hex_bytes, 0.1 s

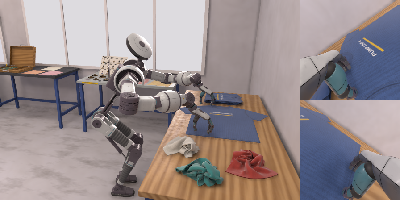R 368 747 1607, 0 100 0, 97 0 -25, 70, tips 22 13 153, 30 103 155, 6 104 155. L 524 747 2189, 0 100 0, -97 0 26, 70, tips 21 -13 153, 30 -103 154, 6 -103 154. Base. Camera 1587, 0 31 95, 100 0 0

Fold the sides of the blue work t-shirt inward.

7F980581380080080068E800800800800800800800800800801800814800800800697800800800800800800800800800800800800
